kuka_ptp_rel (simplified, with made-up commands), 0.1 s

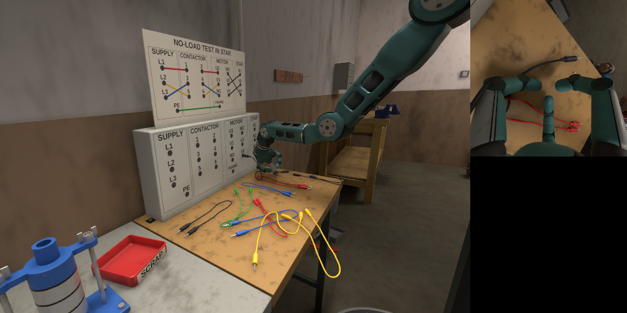R joints 16 31 59 -12 -57 148, 557 -233 28, -18 -50 -85, -96 -10 27, 25, tips 0 -21 137, 18 10 136, -18 10 137. Torso joints 677. Base. Camera 147 667 381, 55 -79 -27, -82 -57 -4

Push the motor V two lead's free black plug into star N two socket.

PTP_REL {A1 0.10, A2 0.43, A3 -2.03, A4 -0.18, A5 1.58, A6 0.30}
GRIP(24.3)
